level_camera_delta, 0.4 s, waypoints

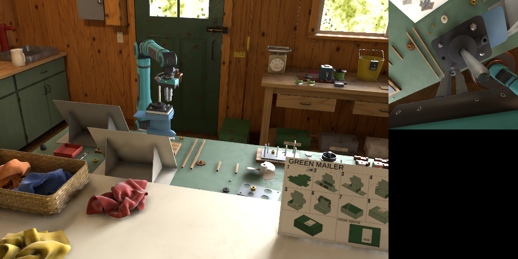R -135 655 1866, 0 100 0, -89 0 45, 12. Base. Camera 967, 1 41 91, 100 -2 0

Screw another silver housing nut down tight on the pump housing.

R502505502500500500495 B500499500
